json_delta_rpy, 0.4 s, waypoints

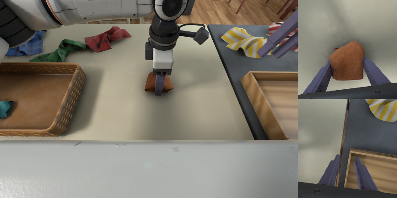R 427 -355 916, 0 7 -100, -1 -100 -7, 39. L 407 -35 793, 0 0 -100, -100 4 0, 72. Base. Head 0 60. Camera 137 0 1145, 50 0 -87, 0 -100 0

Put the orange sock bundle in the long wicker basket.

{"left": {"position": {"x": 0.0, "y": -0.1, "z": 0.1}, "rotation": {"roll": 0.0, "pitch": 0.0, "yaw": 0.1}, "grip": 0.52}, "base": {"forward": -0.1, "left": 0.0, "turn_left": 0.0}}
